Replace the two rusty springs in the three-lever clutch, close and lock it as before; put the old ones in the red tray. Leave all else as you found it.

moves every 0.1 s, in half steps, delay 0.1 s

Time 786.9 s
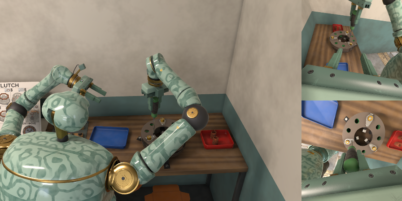C533 R507683511497600501580502560029e540647449 L448677524587542476474500404053e344698526

R503498497500392500500
R501500497502398499500
R499502498502436499500
R500502500500476500500
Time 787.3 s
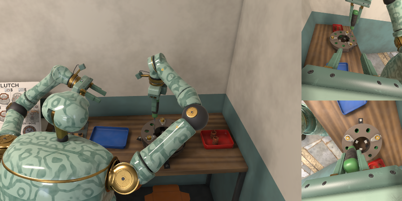C533 R507683511496600499516501599029e540647448 L448677524587542476474500404053e344698526

R499502504
R498500507
R499500509
R498500507
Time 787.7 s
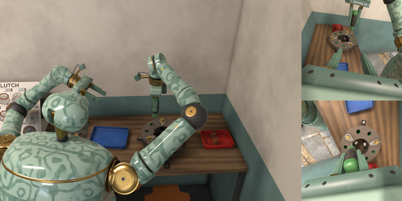C533 R507683511496600498505502600029e539646449 L448677524587542476474500404053e344698526

R500502500
R500504494
R500506494
hold
